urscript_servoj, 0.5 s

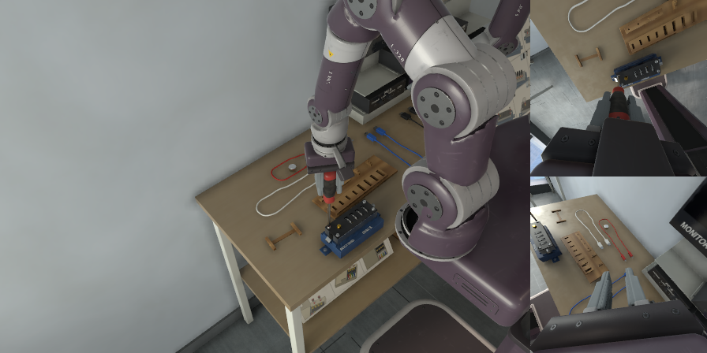R joints 27 9 56 106 99 46 -11, 408 -191 218, 52 53 -67, 84 -45 29, 26. L joints 0 7 36 121 0 15 -34, 320 190 212, 0 0 -100, -54 -84 0, 30. Torso joints 814. Base. Camera -156 618 940, 60 -34 -73, -59 -80 -11
servoj([0.4759, 0.1567, 0.9689, 1.8529, 1.7202, 0.7943, -0.1899]) # right
rq_move(184) # right
servoj([0.0075, 0.1162, 0.6352, 2.1194, 0.0076, 0.2663, -0.5850]) # left
rq_move(174) # left
set_torso([0.814])
set_base([0.000, 0.000, 0.0000])

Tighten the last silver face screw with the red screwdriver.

servoj([0.4754, 0.1565, 0.9679, 1.8531, 1.7197, 0.7939, -0.1885]) # right
servoj([0.0067, 0.1284, 0.6309, 2.1224, -0.0051, 0.2555, -1.7700]) # left
rq_move(254) # left
